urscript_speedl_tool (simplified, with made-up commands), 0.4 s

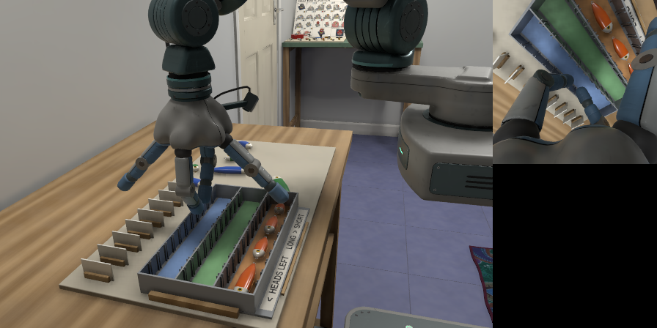R -81 291 552, 0 100 0, -23 0 -97, 12, tips 0 -16 158, 124 0 138, 0 16 157, -124 0 138. Base. Camera 370, -1 39 92, 100 4 0

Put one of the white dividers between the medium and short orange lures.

speedl(in_tool([-0.213, 0.077, 0.023, 0.00, 0.07, 0.14]), a=5)
rq_move(235)
set_thumb([0.000, 0.000, 0.000])
set_index([0.000, 0.000, 0.000])
set_middle([0.000, 0.000, 0.000])
set_ring([0.000, 0.000, 0.000])
set_base([0.000, 0.000, 0.000])
